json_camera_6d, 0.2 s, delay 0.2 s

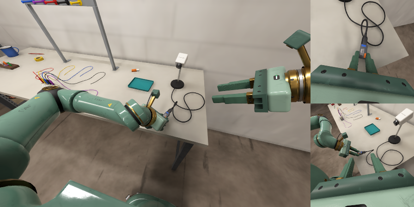R 188 -30 300, -66 3 75, 58 -60 54, 50. L 36 65 473, 48 15 86, 70 52 -49, 20. Camera 1260, 0 -68 -74
{"right": {"position": [0.188, -0.030, 0.300], "rotation": [-0.471, -0.796, -0.380, 0.584, -0.604, 0.542], "gripper": 0.050}, "left": {"position": [0.036, 0.065, 0.473], "rotation": [0.521, -0.841, -0.144, 0.703, 0.518, -0.487], "gripper": 0.020}}

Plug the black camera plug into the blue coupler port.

{"right": {"position": [0.188, -0.030, 0.300], "rotation": [-0.471, -0.796, -0.380, 0.584, -0.604, 0.542], "gripper": 0.050}, "left": {"position": [0.034, 0.017, 0.466], "rotation": [0.614, -0.787, -0.057, 0.661, 0.552, -0.509], "gripper": 0.000}}
